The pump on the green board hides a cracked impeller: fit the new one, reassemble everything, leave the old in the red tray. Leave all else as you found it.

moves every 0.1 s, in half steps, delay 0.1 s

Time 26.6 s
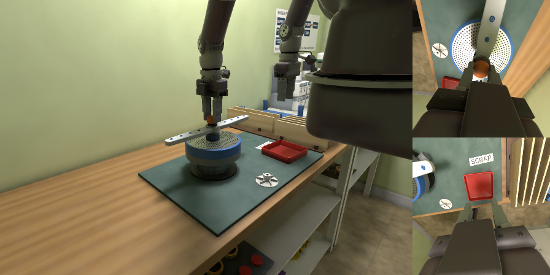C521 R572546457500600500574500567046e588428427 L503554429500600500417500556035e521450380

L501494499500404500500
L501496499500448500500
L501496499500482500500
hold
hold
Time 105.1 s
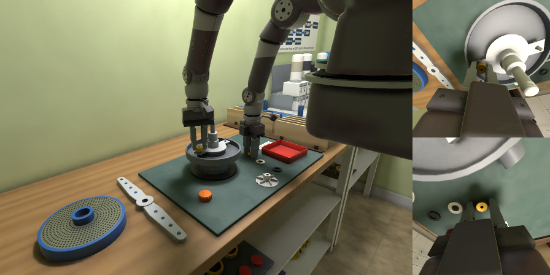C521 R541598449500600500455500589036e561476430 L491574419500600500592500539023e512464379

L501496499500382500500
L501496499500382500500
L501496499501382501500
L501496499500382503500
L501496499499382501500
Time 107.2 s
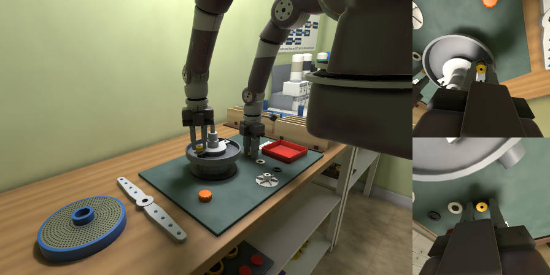C521 R541598449500600500455500589036e561477430 L491574419500600500400500492023e512464379

hold
hold
hold
L501498496500524500500
L503498497501566501500
L501498499500598500500
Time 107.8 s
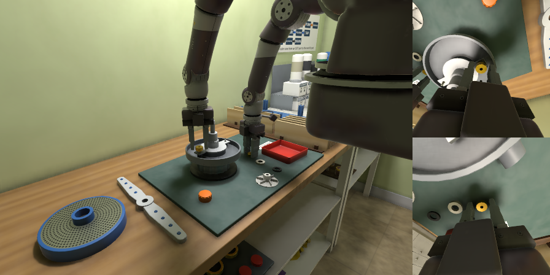C521 R541598449500600500455500589036e561476430 L491574419500600500400500504033e512464379

L501498499500608500500
L500498497500610500500
L500498497500610500500
L501498499499610499500
L503498497499610499500
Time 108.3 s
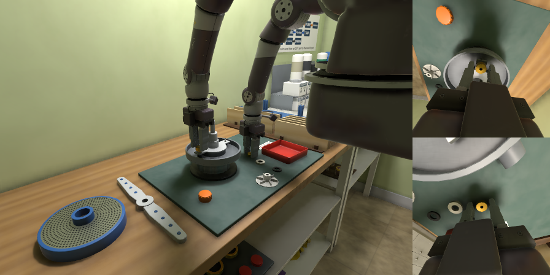C521 R541598449500600500455500589036e561476430 L491574419500600500447500585033e512464379

L503498497500586500482
L501498499500544500500
hold
hold
L501498499500476500500
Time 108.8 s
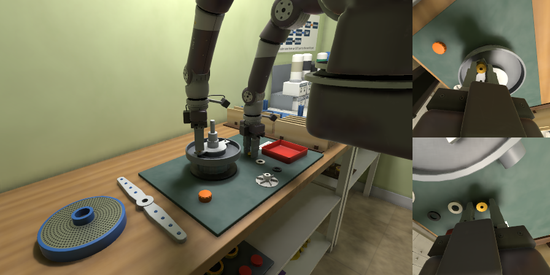C521 R541598449500600500455500589036e561476430 L491574419500600500493500600023e512464379

L501498499500434500500
L501498499500402500500
L500496497501392501500
L500496497501392501500
L501496499501390501500
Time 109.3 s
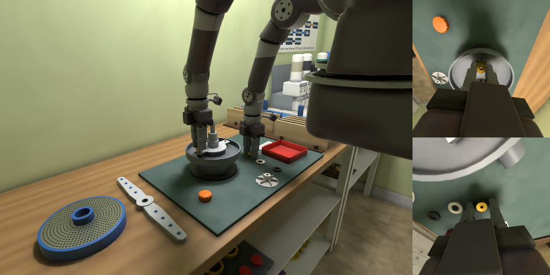C521 R541598449500600500455500589036e561476430 L491574419500600500431500572023e512463379

L501498499500390500500
L501498499500392500500
L500498497500414500500
L500496497501456501500
hold
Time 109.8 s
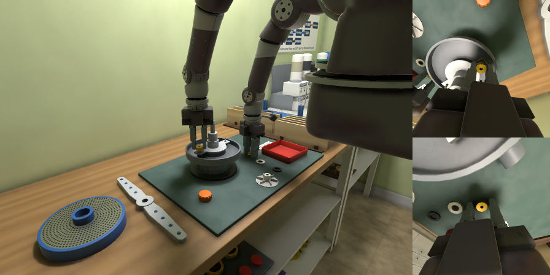C521 R541598449500600500455500589036e561476430 L491574419500600500400500494023e512463378

L503498497500498500500
hold
hold
L501474496500502500500
R501494499500500500514 L500450494500510500500
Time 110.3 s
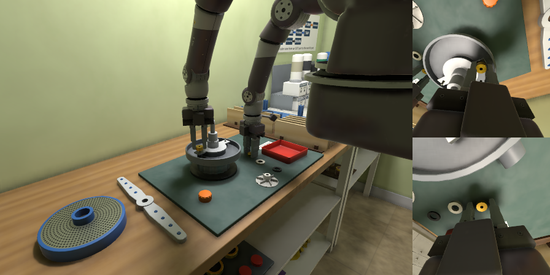C521 R541598449500600500455500589036e561476430 L491574419500600500400500492023e512462378

R500474497500508500500 L497444486500536500500
R498448496500520500500 L492456473500564500500
R494418495500538500500 L482476451500588500500
R490396491500552500500 L473498429499602499500
R478382485501562499500 L468528411499610499500
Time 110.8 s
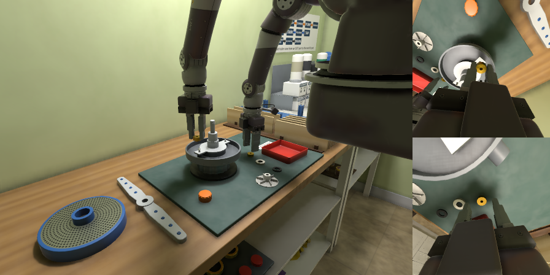C521 R540586449499600500473500596050e562463427 L489564412500600501409500542023e510452372

R466380477500566500500 L466554407500612500500
R449388467499566499500 L471584422500610500500
R434400459499566499500 L479606443500604500500
R416422450499566499500 L489610468500580500500
R404444445499564501500 L497596486501550501500
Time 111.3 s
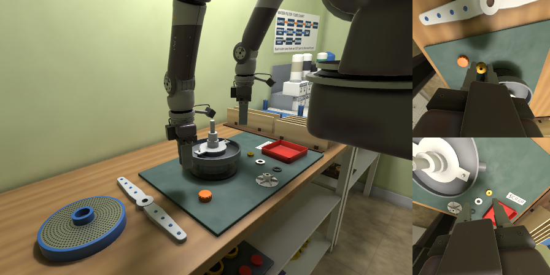C521 R528558441500600501530499595050e561444415 L481583393501600500481500598023e500466369

R402468441499564501500 L501570496500524503500
R410484442499560501500 L504544498
R430494455499546501500 L503520500501502501490
R452498470499530501500
R477500484499516501500
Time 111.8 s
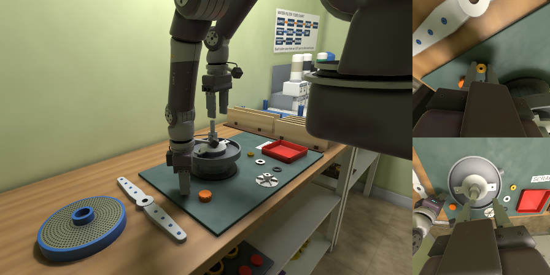C521 R506552428500600500571500570050e552448406 L481596392500600500497500600023e499476370

R491500495
hold
hold
hold
hold
R501520499 L503502500
